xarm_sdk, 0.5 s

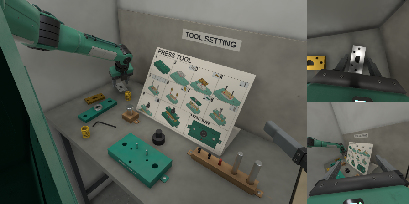R 526 -18 316, 39 92 -7, 92 -40 -5, 110. L 538 781 39, 6 41 -91, 99 -11 1, 60. Base. Camera 150 -91 555, 47 68 -56, 82 -57 0
right.set_servo_cartesian([525.9, -18.3, 315.6, -143.0, -84.8, 29.6])
right.set_gripper_position(850)
left.set_servo_cartesian([538.3, 780.6, 38.8, 179.1, -24.6, 84.0])
left.set_gripper_position(461)
base.move(0.0, 0.0, 0.0)

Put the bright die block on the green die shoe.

right.set_servo_cartesian([526.1, -18.4, 315.5, -142.9, -84.9, 29.5])
left.set_servo_cartesian([537.0, 780.3, 17.3, 179.1, -24.6, 83.8])
base.move(0.1, -0.2, 0.0)
